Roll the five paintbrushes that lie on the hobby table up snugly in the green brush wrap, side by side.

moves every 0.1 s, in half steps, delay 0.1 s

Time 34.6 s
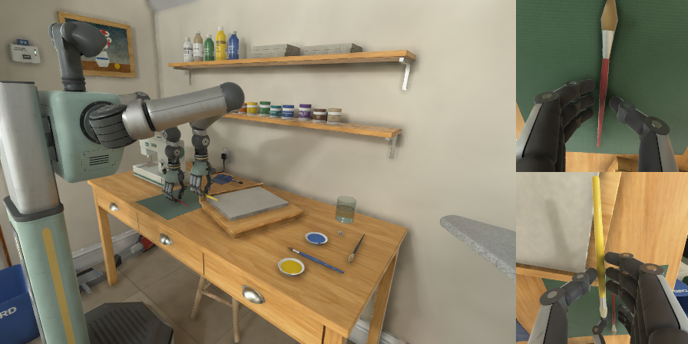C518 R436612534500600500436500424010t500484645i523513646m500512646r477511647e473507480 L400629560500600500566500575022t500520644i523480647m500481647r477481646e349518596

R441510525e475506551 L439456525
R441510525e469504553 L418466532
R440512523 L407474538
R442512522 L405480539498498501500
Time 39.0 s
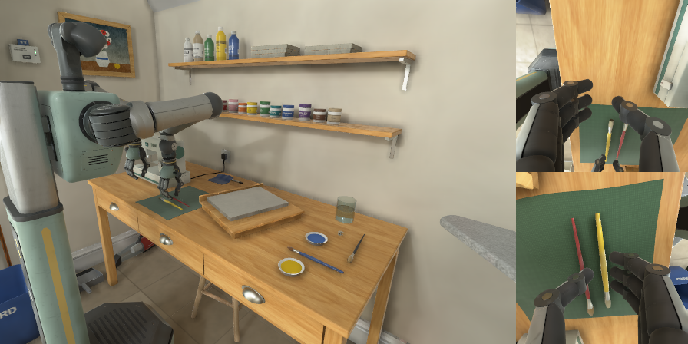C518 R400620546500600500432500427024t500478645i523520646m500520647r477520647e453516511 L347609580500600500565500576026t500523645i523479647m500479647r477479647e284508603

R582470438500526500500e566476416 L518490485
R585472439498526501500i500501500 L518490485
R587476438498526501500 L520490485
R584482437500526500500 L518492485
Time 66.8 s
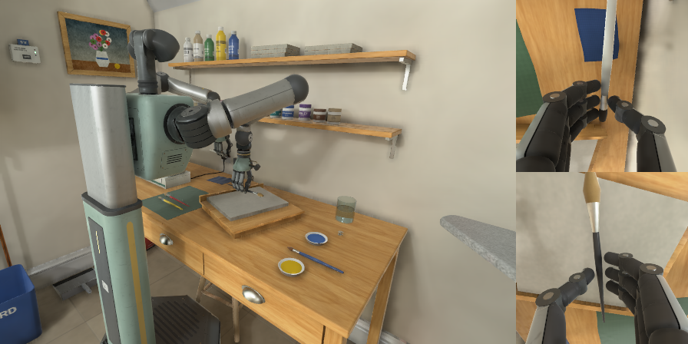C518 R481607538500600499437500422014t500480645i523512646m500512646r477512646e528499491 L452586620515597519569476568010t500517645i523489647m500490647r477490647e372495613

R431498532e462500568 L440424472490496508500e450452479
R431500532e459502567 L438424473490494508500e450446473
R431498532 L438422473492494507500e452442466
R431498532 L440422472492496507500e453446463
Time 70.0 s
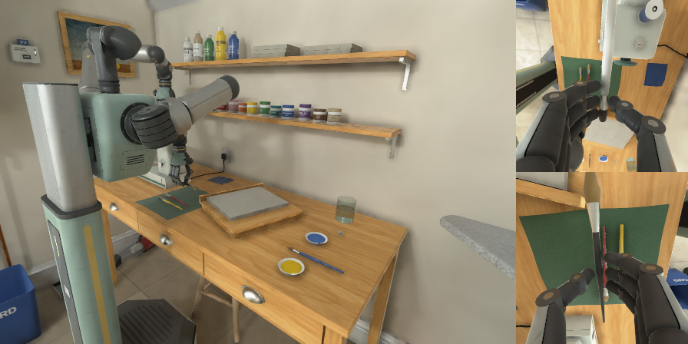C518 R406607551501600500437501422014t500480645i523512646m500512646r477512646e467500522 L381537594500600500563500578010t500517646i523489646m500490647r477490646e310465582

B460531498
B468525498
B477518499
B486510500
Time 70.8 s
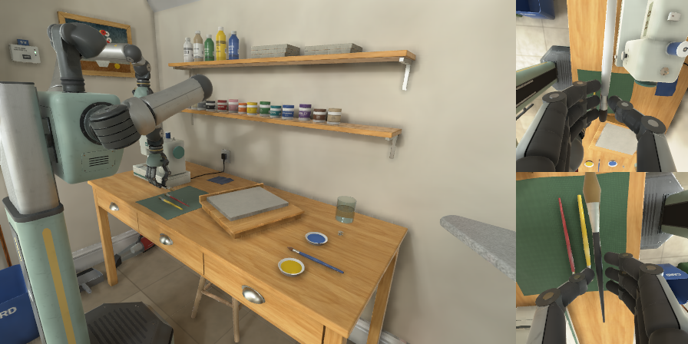C518 R386607545501600500436500423014t500480645i523512646m500512646r477512646e442501514 L360537589500600500563500577010t500517646i523489646m500490647r477490646e286464576

hold
hold
hold
hold
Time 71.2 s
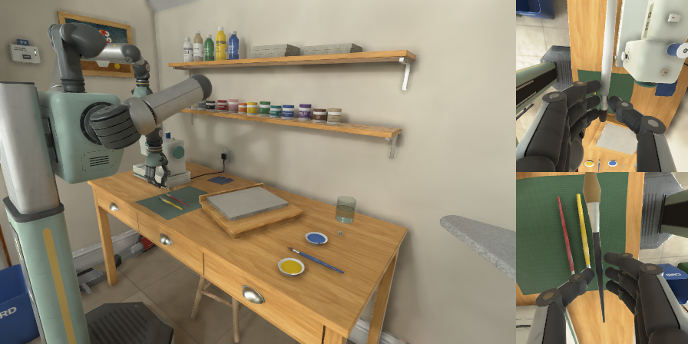C518 R384607545501600500437501423014t500480645i523512646m500512646r477512646e442500515 L359537589500600500563500577010t500517646i523489646m500490647r477490646e285465576

R501506497 L492524496
R499512498 L482552496
R499514498 L471576495
R499514498 L465588495e471546531
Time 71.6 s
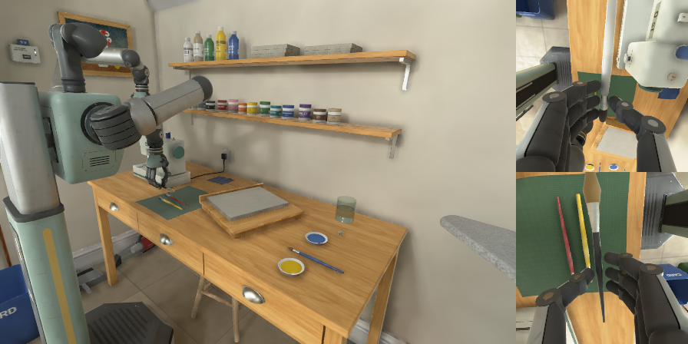C518 R385609545501600500436501423014t500480645i523512646m500512646r477512646e442501515 L357545589500600500563500577010t500517646i523489646m500490647r477490646e283468578

R501514496 L465596495e471548531
R502516495 L466596495e475550532
R503518497 L466596493e476550529
R501522497 L464598493e478554529
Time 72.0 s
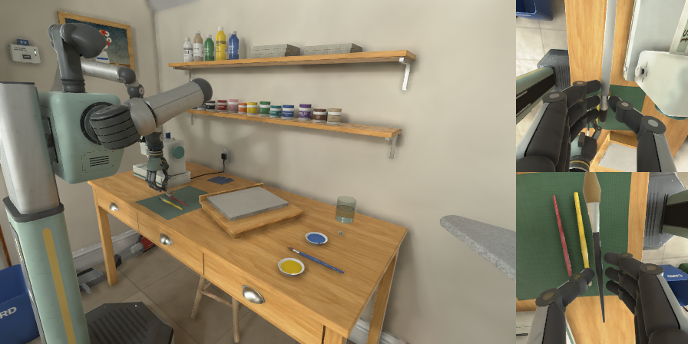C518 R385612545501600500437501423014t500480645i523512646m500512646r477512646e442504516 L349567589500600500563500577010t500517646i523489646m500490647r477490646e277478585

R499522498 L465596495e480566534
R501522497 L465596495e480574534
R501518497 L465596495
R501516496501500502500 L465596495500502500500e479576524
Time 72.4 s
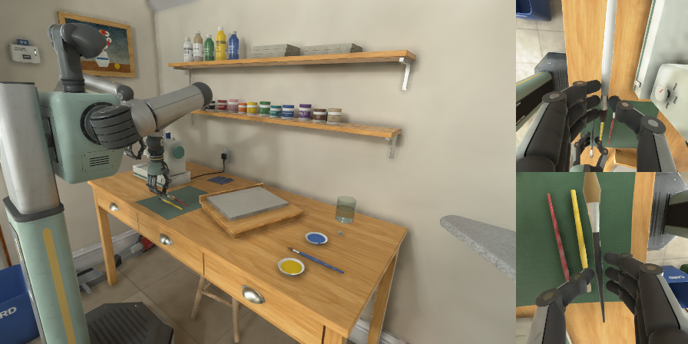C518 R385618545501600500436501423014t500480645i523512646m500512646r477512646e442507517 L341589588500600500563500578010t500517646i523489646m500490647r477490646e272493592

R501512496 L466594493e476586521
R501510497 L466592495e475582515
R501510497 L472574497e479562507
R501510497 L480552496e486544503
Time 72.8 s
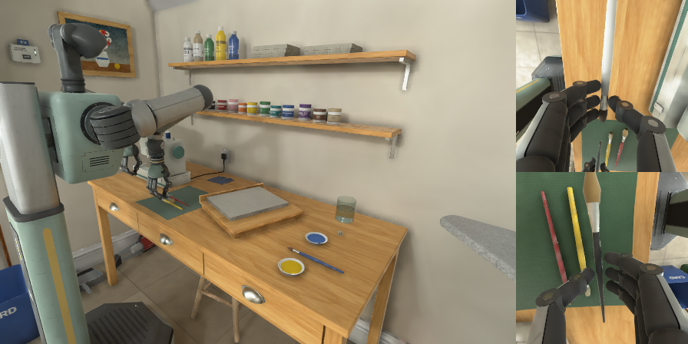C518 R385620545500600500436500423014t500480645i523512646m500512646r477512646e442510518 L333610588499600499564501577010t500518646i523489646m500490647r477490646e267510596

L490526495
hold
hold
hold
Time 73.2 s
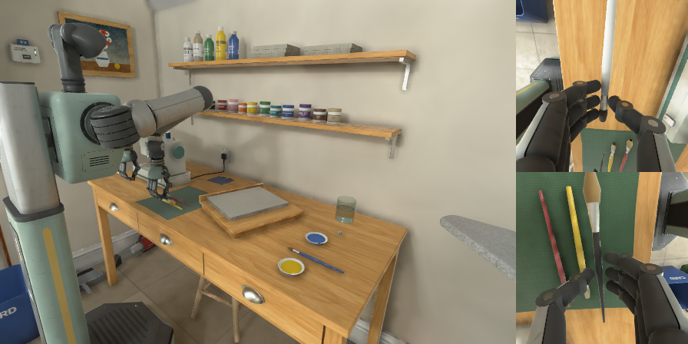C518 R385622545500600500436500423014t500480645i523512646m500512646r477512646e442510518 L331615588500600500564500577010t500518646i523489646m500490647r477490646e265516597

hold
hold
L502498499
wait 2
Ri500496499m500496499r500494498
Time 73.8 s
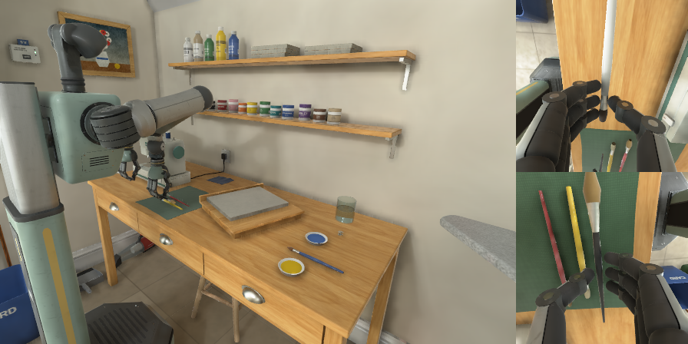C518 R385622545500600500436500423014t500480645i523512646m500512646r477512646e442510518 L332615588500600500564500577010t500517646i523489646m500490647r477490646e265516597

hold
hold
R502518493
R502534489500498500500
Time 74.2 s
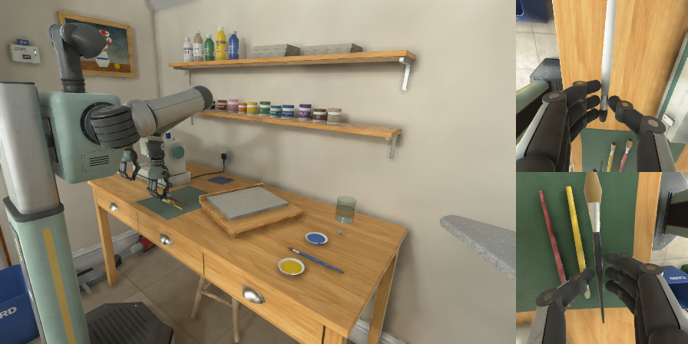C518 R385622545500600500436500423014t500480645i523512646m500512647r477511646e442510518 L331615588500600500564500577010t500517646i523489646m500490647r477490646e265516597

R502536489
R501528491
R502524493
R501518496t500506498i500496499m500497499r500496498
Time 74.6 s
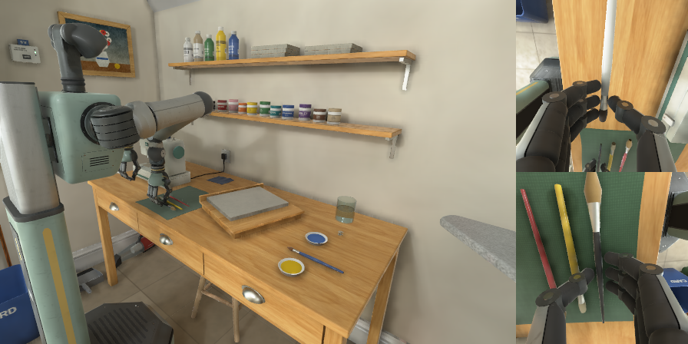C518 R386630543500600500437500422014t500480645i523512646m500512647r477511646e442516519 L332615588500600500564500577010t500517646i523489646m500490647r477490646e265516597

R499510498t500502500i500499500m500499500r500499500
Rt500499500i500501500m500501500r500501500
R501498497
Rt500499500i500501500m500501500r500501500
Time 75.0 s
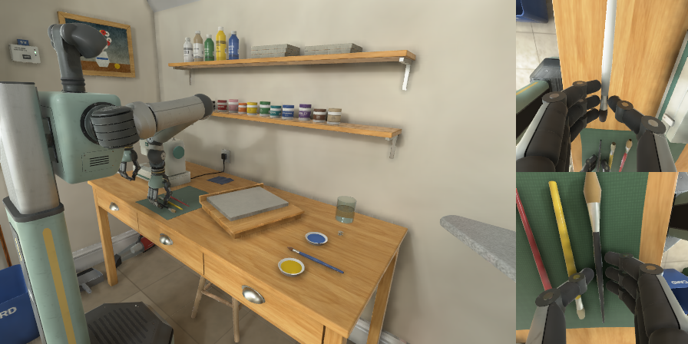C518 R386632543500600500437500422016t500479646i523513647m500513647r477512647e442518520 L331615588500600500564500577010t500518646i523489646m500490647r477490646e265516597

Ri500501500m500501500r500501500
Rt500497500i500503500m500503500r500503500
Rt500493499i500509500m500509500r500509500
Rt500494500m500509500r500509500
Rt500497500
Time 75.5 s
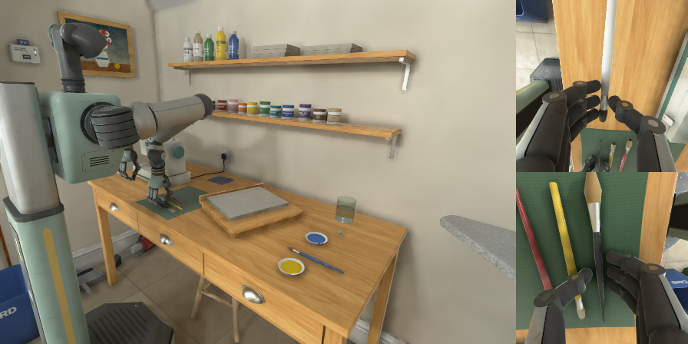C518 R386632543500600500437500422022t500476645i523516647m500516647r477515647e442518520 L331615588500600500564500577010t500518646i523489646m500490647r477490646e265516597

Rt500501500r500504500
Rt500501500
Lt500493498i500503500r500503500
R499498498t500501500
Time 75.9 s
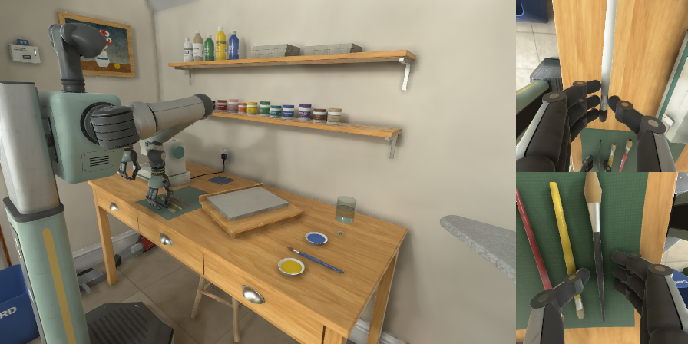C518 R386632543500600500437500422031t500474645i523522647m500523647r477523647e442518520 L331615588500600500564500577010t500517646i523489646m500490647r477490646e265516597

hold
hold
R501498497502500499500
R499496496511500490500
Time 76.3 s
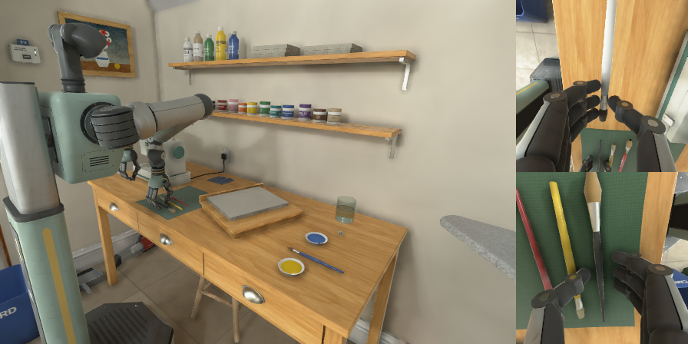C518 R386632543500600500437500422030t500475645i523523647m500523647r477523647e442518520 L331615588500600500564500577010t500517646i523489647m500490647r477490647e265516597

R499494496523500481500
R499492496526500478500
R499494496528502478500e436486528
R499496496528502476500
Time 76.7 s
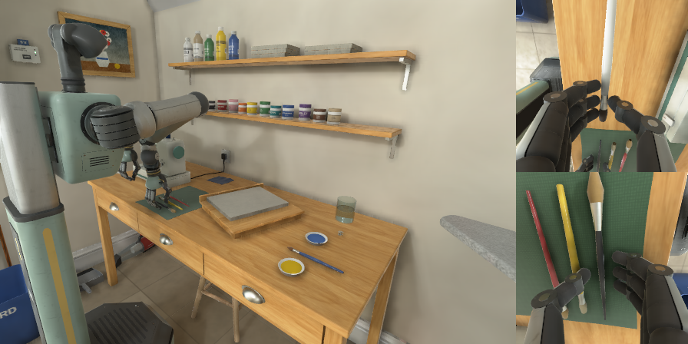C518 R386631543511598514438517424030t500475645i523523647m500523647r477523647e436516523 L331615588500600500564500577010t500517646i523489647m500490647r477490647e265516597

R500494500526500478500
R506494506518500485500
R513496513510500492500
R520498521505500496500
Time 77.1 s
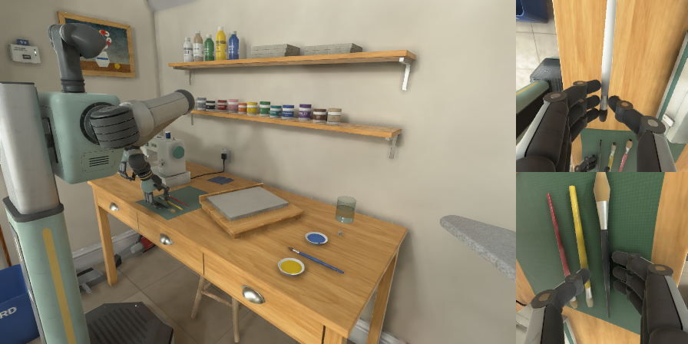C518 R386630544525592531442540429030t500475645i523523647m500523647r477523647e421515528 L331615588500600500564500577010t500517646i523489647m500490647r477490647e265516597

R526498525
R523498524
R520498523
R517498518
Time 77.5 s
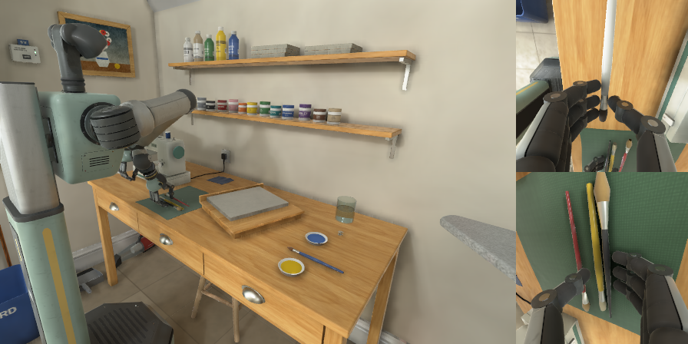C518 R391630550527591533442542430030t500475645i523523647m500523647r477523647e424514527 L332615588500600500564500577010t500517646i523489647m500490647r477490647e265516597

R513498514e525512493
R513498513e523514494
R512498511e513504495
R508482506e504484494
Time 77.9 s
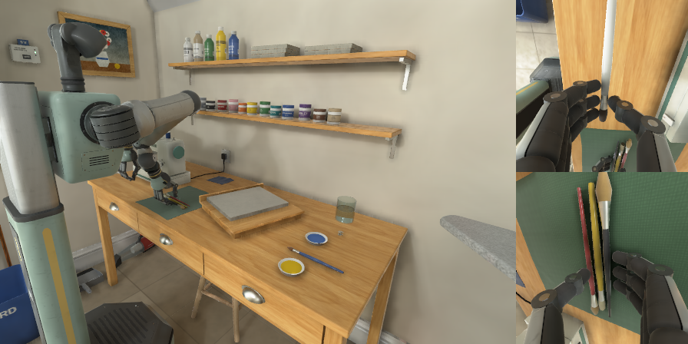C518 R394629554527591532442542430030t500475645i523523647m500523647r477523647e429515526 L332615588500600500564500577010t500517646i523489647m500490647r477490647e265515597

R502464499e506472492
R499450496
R499446498
R501454497 Li500504498m500503499r500504498
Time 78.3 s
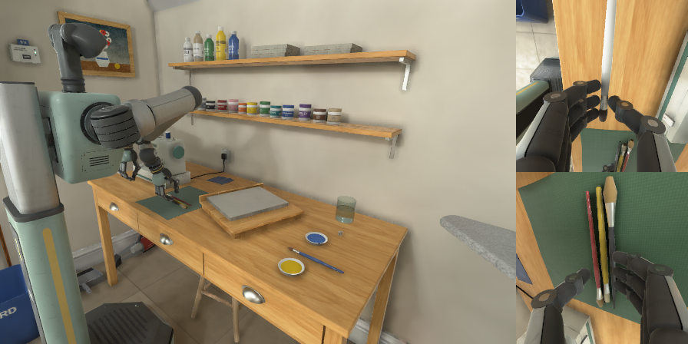C518 R395623555527591533442542430030t500475645i523523647m500523647r477523647e430510524 L331615588500600500564500577010t500517646i523489647m500490647r477490647e265516597

R499464498
R499480498
hold
hold
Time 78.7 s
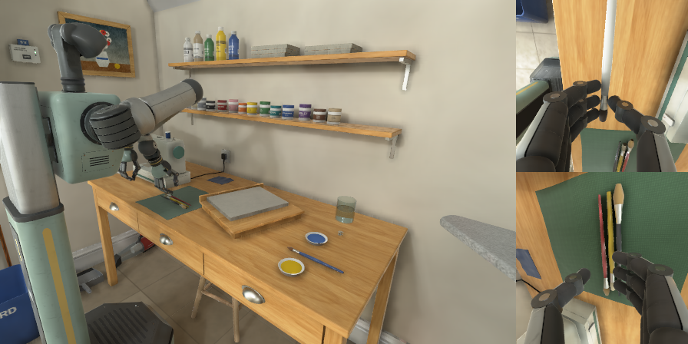C518 R395615555527591533442542430030t500475645i523523647m500523647r477523647e432504522 L332615588500600500564500577010t500518646i523489647m500490647r477490647e265516597

R501498497
Ri500501500r500501500
Rt500493502i500512502m500507502r500511502
Rt500477505i500537503m500524504r500537503
Rt500463503i500563492m500540502r500564492
Rt500459499i500566481m500543498r500561486
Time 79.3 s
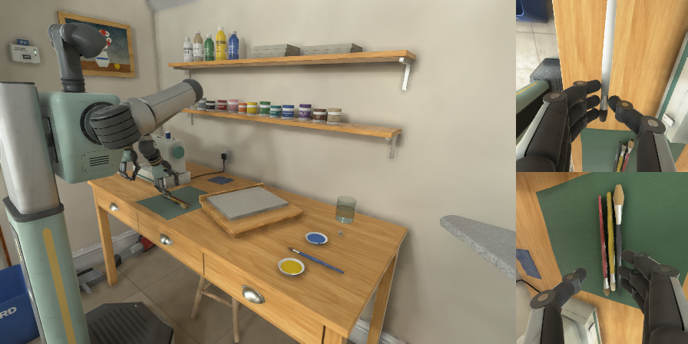C518 R395615555527591533442542430054t500464649i523544651m500536650r477544651e432504522 L331615588500600500564500577010t500518646i523489647m500490647r477490647e265516597

Rt500469496m500531495r500541484
Rt500482496i500520488m500516496r500517490
Rt500488496i500509493r500511492
R499498498t500493498i500505496r500509493
